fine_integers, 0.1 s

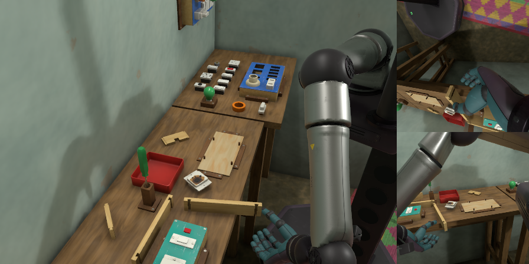R 79 475 25, 92 -38 -10, -10 3 -99, 58, tips 15 10 124, 21 83 126, 4 83 125, -13 83 122, -27 86 110. Camera -138 954 682, 54 -60 -60, -75 -66 -2
7873,47493,2544,-10663,15800,-14287,5774,1526,1029,12433,2063,8318,12575,417,8288,12540,-1253,8320,12184,-2714,8556,10967

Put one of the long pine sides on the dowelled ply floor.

7913,47676,4199,-10625,15857,-14203,4448,1526,1929,12433,2062,7518,12575,417,7388,12540,-1253,7421,12184,-2714,7856,10967
